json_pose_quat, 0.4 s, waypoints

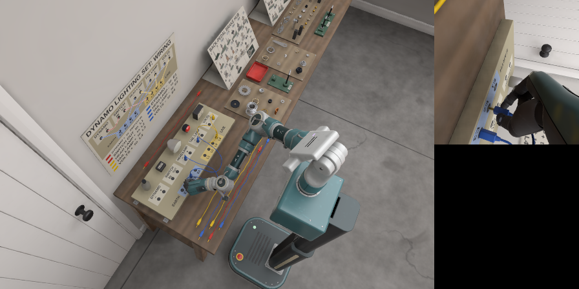R 525 31 32, 77 -29 -56, 36 93 2, 0, tips 16 35 124, 16 57 126, 6 44 65, -10 42 58, -22 41 53. Base. Camera 161 444 1482, 21 -41 -89, -87 -49 2
{"arm": {"position": [0.525, 0.031, 0.032], "rotation": [0.460, 0.165, 0.869, -0.078], "gripper": 0.000, "thumb": [0.016, 0.035, 0.124], "index": [0.016, 0.057, 0.126], "middle": [0.006, 0.044, 0.065], "ring": [-0.010, 0.042, 0.058], "little": [-0.022, 0.041, 0.053]}, "base": [0.000, 0.000, 0.000]}

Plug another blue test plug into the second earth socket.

{"arm": {"position": [0.524, 0.028, 0.017], "rotation": [0.456, 0.166, 0.871, -0.079], "thumb": [0.018, 0.057, 0.115], "index": [0.020, 0.033, 0.115], "middle": [0.006, 0.045, 0.064], "ring": [-0.011, 0.044, 0.056], "little": [-0.022, 0.042, 0.051]}, "base": [0.000, 0.000, -0.001]}
